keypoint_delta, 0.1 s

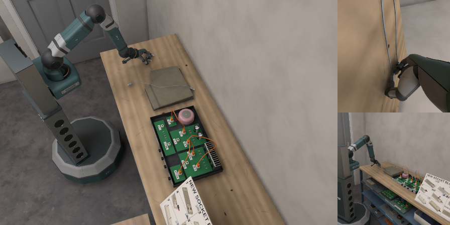R -130 1408 1368, 67 72 -17, 24 1 97, 12, tips 17 28 106, 18 66 108, 6 44 75. Base. Camera 1410, 0 83 55, 100 0 0

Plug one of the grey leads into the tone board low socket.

R499501500501500505499500496t500505500i500495500m499500500
